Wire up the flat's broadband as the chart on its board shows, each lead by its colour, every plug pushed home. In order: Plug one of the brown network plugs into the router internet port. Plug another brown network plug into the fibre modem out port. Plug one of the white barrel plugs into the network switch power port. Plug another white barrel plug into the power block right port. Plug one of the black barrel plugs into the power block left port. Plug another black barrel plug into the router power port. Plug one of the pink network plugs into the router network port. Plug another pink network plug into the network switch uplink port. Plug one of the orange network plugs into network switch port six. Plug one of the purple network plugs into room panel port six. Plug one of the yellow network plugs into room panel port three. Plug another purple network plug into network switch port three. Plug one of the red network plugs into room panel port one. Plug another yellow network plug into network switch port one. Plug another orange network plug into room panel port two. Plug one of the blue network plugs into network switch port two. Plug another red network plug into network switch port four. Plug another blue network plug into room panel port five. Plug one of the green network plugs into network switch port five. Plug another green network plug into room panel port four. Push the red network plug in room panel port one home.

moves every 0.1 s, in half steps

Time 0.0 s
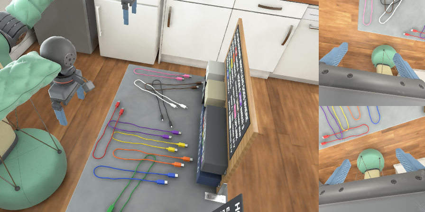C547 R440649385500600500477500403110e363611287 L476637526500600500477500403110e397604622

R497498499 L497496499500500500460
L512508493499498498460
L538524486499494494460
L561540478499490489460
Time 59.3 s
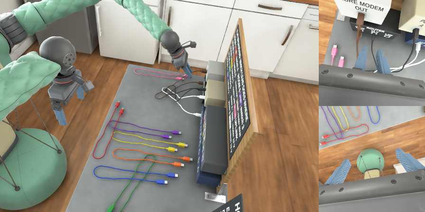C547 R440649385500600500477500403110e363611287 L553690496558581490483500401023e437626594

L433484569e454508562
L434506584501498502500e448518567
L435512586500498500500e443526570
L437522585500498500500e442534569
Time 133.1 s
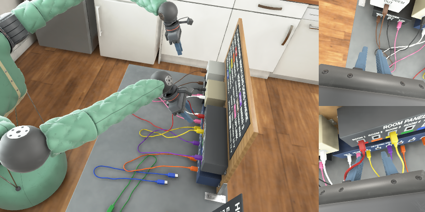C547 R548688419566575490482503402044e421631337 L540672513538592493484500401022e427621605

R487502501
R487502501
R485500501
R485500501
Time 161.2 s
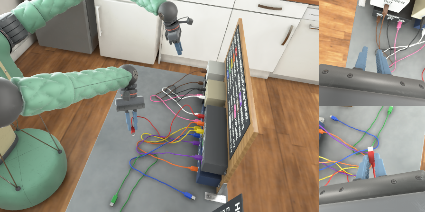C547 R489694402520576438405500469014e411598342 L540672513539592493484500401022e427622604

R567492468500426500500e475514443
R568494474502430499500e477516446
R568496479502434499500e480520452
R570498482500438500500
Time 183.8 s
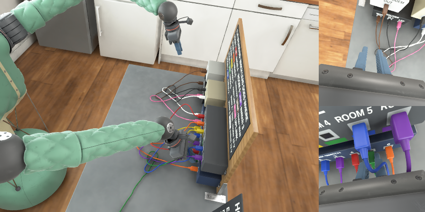C547 R552712382566575489483500401014e414625327 L540672513539592493484500401022e427622604

hold
hold
hold
R505498497
R501498497501500497510
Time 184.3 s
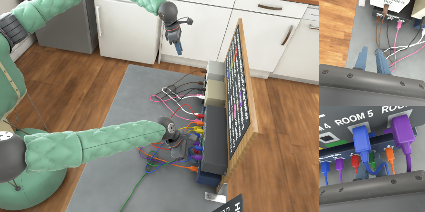C547 R552712382566574489483500401014e414626327 L540672513538592493484500401022e427622604

R499498498501500497508
hold
hold
R493492499
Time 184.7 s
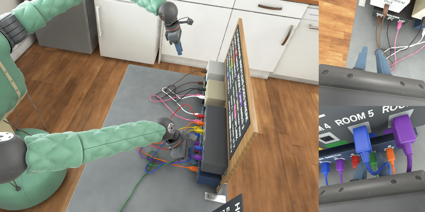C547 R553712382567574489483500401022e414626327 L540672513538592493484500401022e427622605

R475472505
R457450512
R439428522
R429418528e473450488
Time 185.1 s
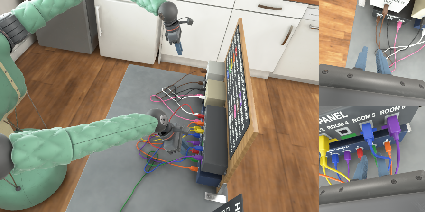C547 R543702385567574489483501401022e409619323 L540672513538592493484500401022e427622605

R423416526501506502500
R418424518501514502500
R413444495500530504500
R408466473501544506500
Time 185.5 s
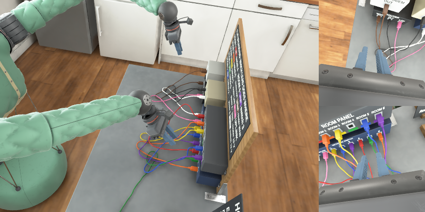C547 R527688387563575480469500405022e401607319 L540672513538592493484500401022e427622605

R408484457504554507500e487472501
R407492444504562507500
R419504431505568509500
R429518420505574509500
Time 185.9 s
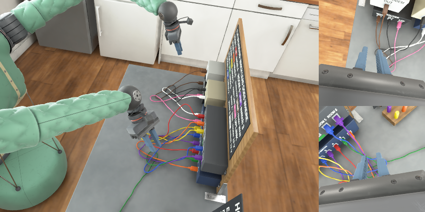C547 R509688375546578458432501427022e396601317 L540672513539592493484500401022e427622605

R438526413507580508500e512516505
R441528414508584507500e513520502
R441528414509584504500e511528494
R441526414509582504500e507536484
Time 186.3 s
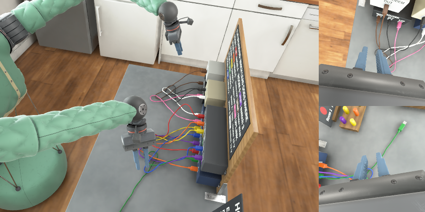C547 R498694358514583445403501477022e395603315 L540672513538592493484500401022e427622605

R440528412508576502500e498536476
R443528413507570501500e493538470
R444530414507562501500e485536465
R445534416507558501500
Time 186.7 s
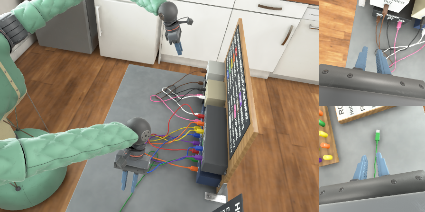C547 R486700340487586450403500525022e391609307 L540672513538592493484500401022e427622605

R456542433504546500500
R468548449504536498500
R483534473502520499500
hold
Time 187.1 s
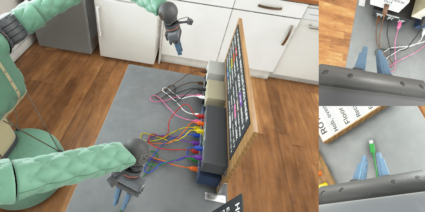C547 R481708332478587456411500545022e387615301 L540672513538592493484500401022e427622605

R497498499
R497496499500500500500
R496500497
R492510490500502500500
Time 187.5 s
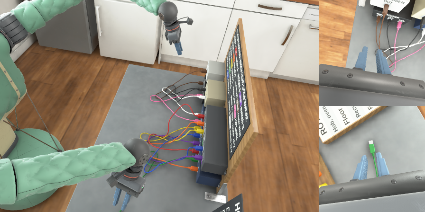C547 R481709331477587456411500546022e387615301 L540672513538592493484500401022e427622605

R489524483
R485536476500504500500
R485542476499504498500e505544488
R486538478e502554483
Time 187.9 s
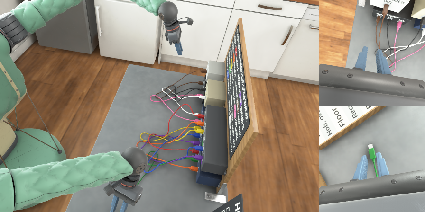C547 R478717327476587456412500548022e386619298 L540672513538592493484500401022e427622605

R488532482500502500500e504548486
R492520489
R493512492
R495506496
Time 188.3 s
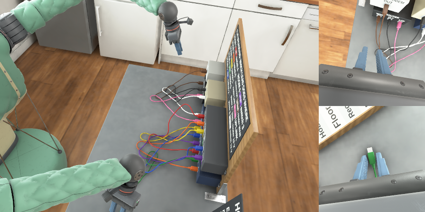C547 R477721325476587456412500548022e385625295 L540672513538592493484500401022e427622605

hold
hold
R497496499500500500478
hold
hold
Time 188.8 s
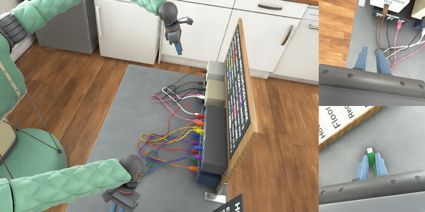C547 R477721325476587456412500548014e385625295 L540672513538592493484500401022e427622605

hold
hold
hold
R501476502500498500500
R505450509500494500500
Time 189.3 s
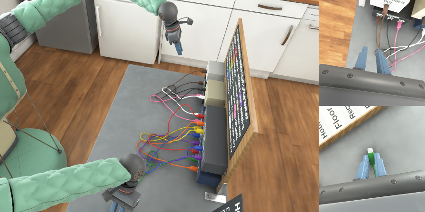C547 R477718325476586456412500548014e385625295 L540672513538592493484500401022e427622605

R514432526502482499500
R524428544502470499500
R534434557500462500500
R539440563498458501500e534470541
